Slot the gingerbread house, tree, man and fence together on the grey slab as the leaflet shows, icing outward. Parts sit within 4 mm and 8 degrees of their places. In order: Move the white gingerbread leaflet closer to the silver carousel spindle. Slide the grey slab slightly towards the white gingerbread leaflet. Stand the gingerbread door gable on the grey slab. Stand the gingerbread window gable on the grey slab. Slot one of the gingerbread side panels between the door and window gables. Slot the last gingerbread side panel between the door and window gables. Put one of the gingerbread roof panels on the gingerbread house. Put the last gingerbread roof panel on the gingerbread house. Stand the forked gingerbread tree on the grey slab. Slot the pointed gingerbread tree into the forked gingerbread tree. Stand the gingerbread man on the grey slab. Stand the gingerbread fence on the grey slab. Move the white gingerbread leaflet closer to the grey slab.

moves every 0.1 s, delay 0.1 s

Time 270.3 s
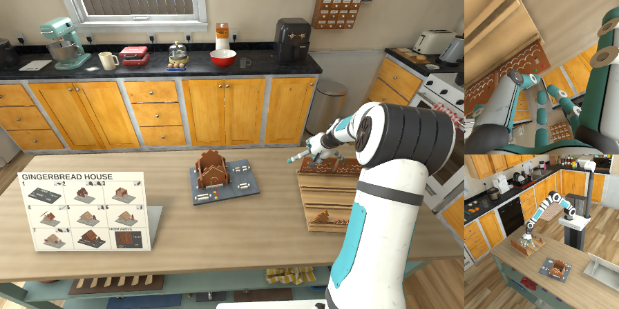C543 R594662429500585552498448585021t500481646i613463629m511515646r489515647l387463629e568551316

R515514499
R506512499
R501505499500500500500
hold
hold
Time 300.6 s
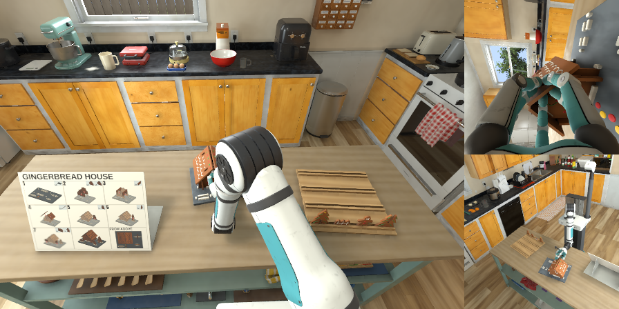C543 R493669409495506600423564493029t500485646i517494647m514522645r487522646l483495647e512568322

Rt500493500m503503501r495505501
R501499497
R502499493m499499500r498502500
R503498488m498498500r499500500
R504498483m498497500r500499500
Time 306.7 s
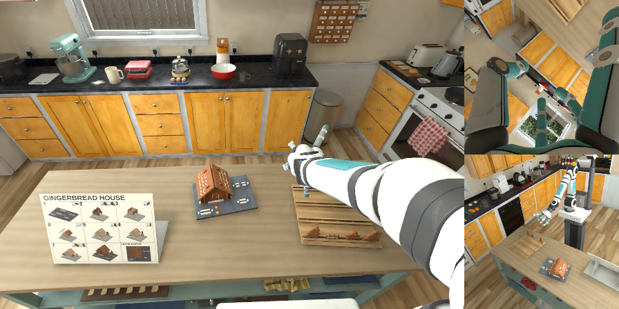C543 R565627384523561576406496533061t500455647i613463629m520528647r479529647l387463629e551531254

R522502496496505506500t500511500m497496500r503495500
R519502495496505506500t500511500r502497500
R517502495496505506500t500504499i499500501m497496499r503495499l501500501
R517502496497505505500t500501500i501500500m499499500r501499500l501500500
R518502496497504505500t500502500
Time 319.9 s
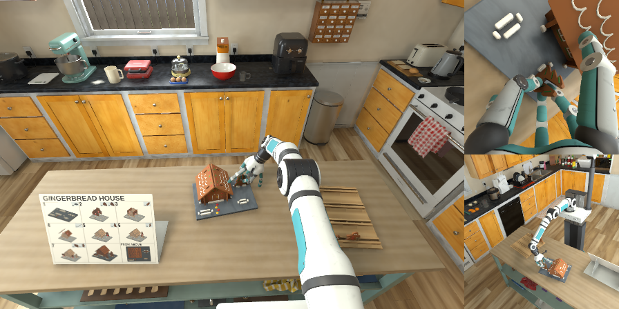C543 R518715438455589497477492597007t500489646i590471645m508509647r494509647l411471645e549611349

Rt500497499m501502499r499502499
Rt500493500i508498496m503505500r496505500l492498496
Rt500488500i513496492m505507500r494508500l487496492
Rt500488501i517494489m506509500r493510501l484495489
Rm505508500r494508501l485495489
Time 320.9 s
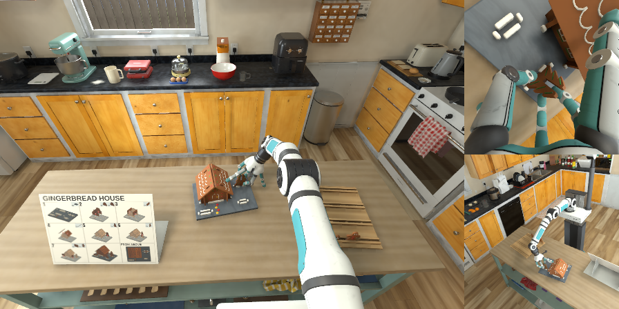C543 R518715437455589496477492597037t500474646i611464631m515521646r485521647l391464633e549611349

R504483499
R506474500
R509467499i503499498
R517467487500501499500l497499498
R525471474500501496500i503499497
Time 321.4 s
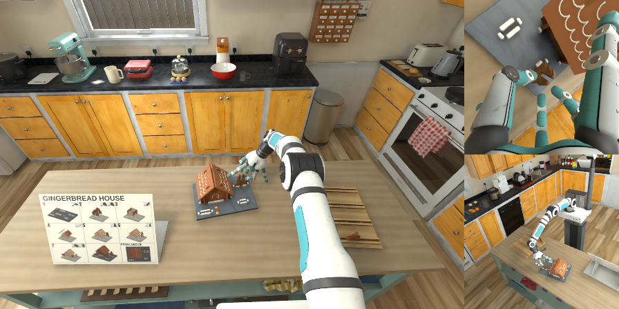C543 R520705438455589497477492597037t500474646i610464632m515521646r485521647l390464632e550603348

R530477465499502492500
R532484461499504488500
R532488459499505486500
R532490459499505484500
R532492459499505483500
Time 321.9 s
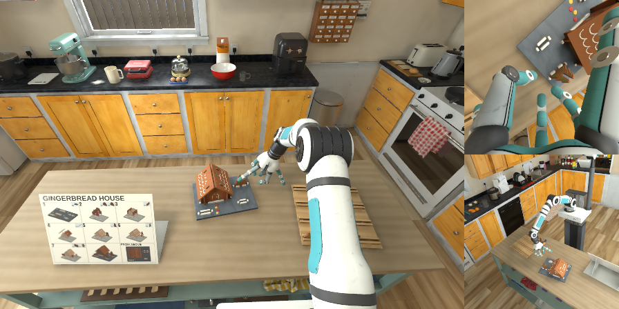C543 R536694420470595499483495598037t500474646i613463629m515521646r485521647l388463629e553575338

R532493458499505483500
R532494458499505483500
R532495459500505483500
R532497459500505483500
R532498459499505483500
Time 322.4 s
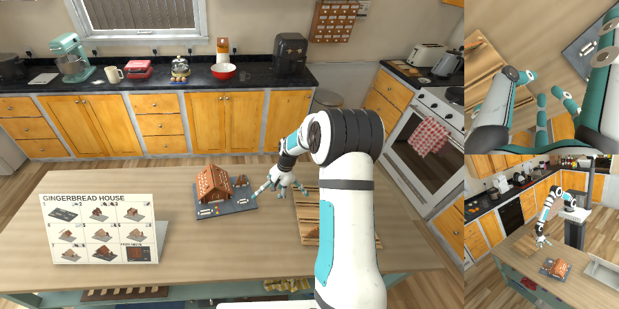C543 R555691398500600501491499600037t500474646i613463629m515521646r485521647l387463629e553557325

R533499459499505483500
R533500460499505484500
R533502461500505486500
R532505463500504488500
R528508469500503491500
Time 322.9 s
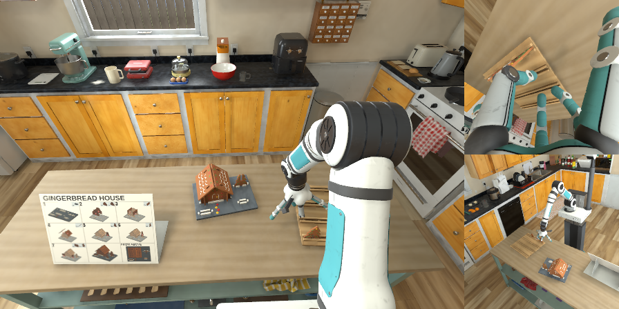C543 R573691377528596500501500600037t500474646i613463629m515521646r485521647l387463629e553549316

R524510476499502494500
R518512485
R511512493
R505508497
hold
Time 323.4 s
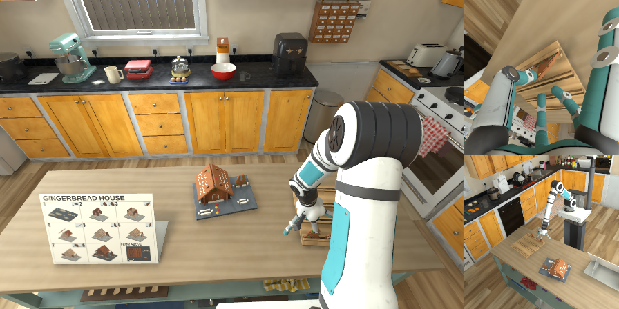C543 R585697366537593498504501600037t500474646i613463629m515521646r485521647l387463629e556550317

hold
hold
R501499499
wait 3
R503504499501500500500t500503500m498497500r502497500
R506509499t500505500m497496500r503496500
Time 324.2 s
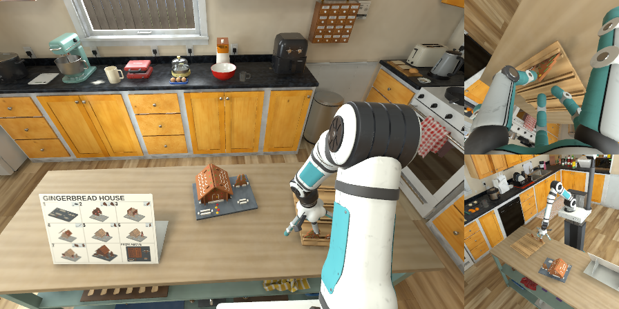C543 R585697366537593498504501600037t500474646i613463629m515521646r485521647l387463629e557550317

R507511499r503496500
R507511499t500505500m497496500r503496500
R505510498t500505500m497496500r503496500
R504507499t500505500m497496500r503495500
R503504499t500505500m497496500r503495500
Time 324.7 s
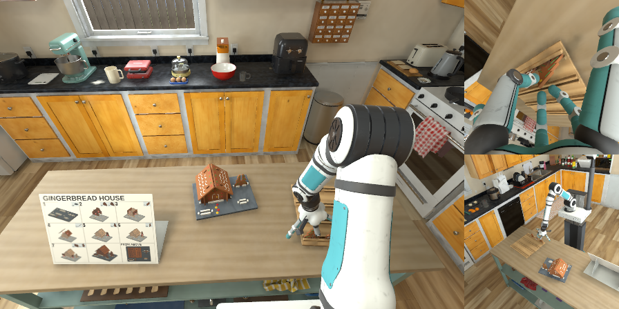C543 R588703366537593499504500600023t500481647i613463629m512516647r489516647l387463629e559554321

Rt500505500m497496500r503495500
R501500499t500505500m497496500r504495500
Rt500505500m497495500r504495500
Rt500505500m497495500r504495499
R500499500t500500499m496495500r502498500
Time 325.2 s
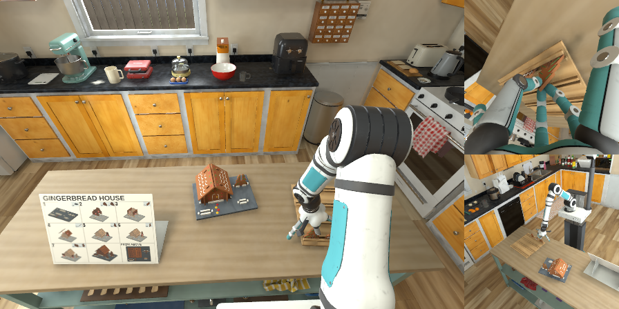C543 R589704366537593499504500600009t500488647i613463629m508511647r493509648l387463629e559555322

Rt500501499r502497498
Rt500508496i498501502m496495495r505493495l502501502
Rt500514493i494502505m493491492r509490492l505502504
Rt500517490m491489490r511487490l506502505
Ri494502505l506502505
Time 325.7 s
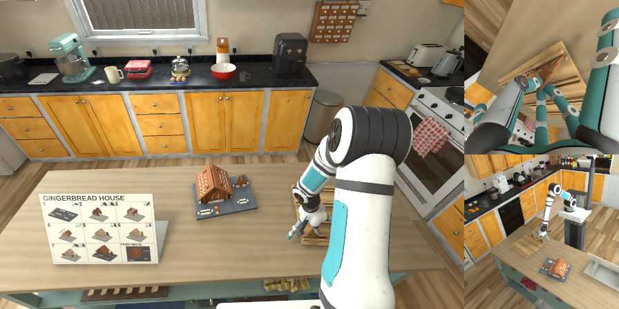C543 R589704366537593499504500600005t500489647i611464631m507508647r494508647l389464631e559555322

Ri494502505l506502505
R500499499i494502505l506502505
Ri494502504l506502504
Ri494502504l506502504
Ri493502504l507502504
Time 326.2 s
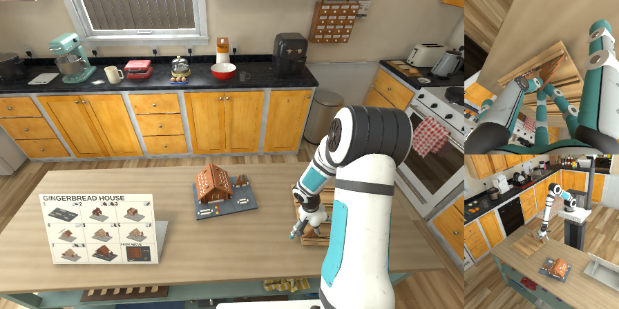C543 R589704366537593499504500600004t500490647i602467638m506508647r494508647l399467638e559555322

R501494499i493502504l507502504
R501486499i494502504l507502504
R498479504501498500500i494502503l506502503
R493476516503495500500
R485477526503489501500
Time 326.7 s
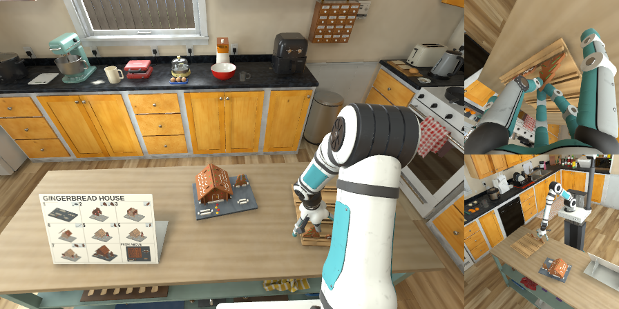C543 R588699367537593500502499600004t500490647i592470644m506508647r494508647l408470644e558552318

R477479533501482502500
R471481535499476502500
R469485533497474502500m491490492r510486490
R468487531496473503500
R468488530497472503500
